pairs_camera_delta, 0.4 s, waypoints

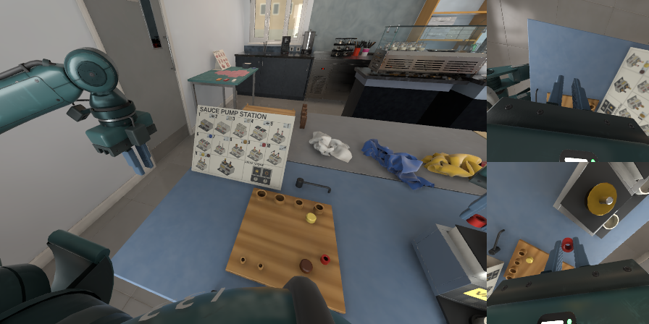R 482 117 333, 0 77 63, 50 55 -67, 20. L -245 11 400, 0 78 63, 34 -59 73, 17. Base. Camera 519, 0 -78 -63

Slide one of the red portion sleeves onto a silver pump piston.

R: position x=+77 y=-10 z=-48 rotation rx=-0.2 ry=+0.2 rz=-0.2 grip=-20 | L: position x=+0 y=+0 z=+0 | base forward=+0 left=+0 turn_left=+0.0
